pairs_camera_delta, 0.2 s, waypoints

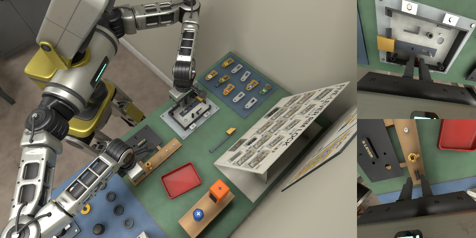R -154 191 874, 7 47 88, 67 63 -39, 22. L 24 -68 1021, 5 47 88, -74 61 -28, 13. Base. Camera 896, -6 -47 -88

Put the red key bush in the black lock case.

L: position x=+0 y=+0 z=+0 grip=+10 | base forward=+0 left=+0 turn_left=+0.0
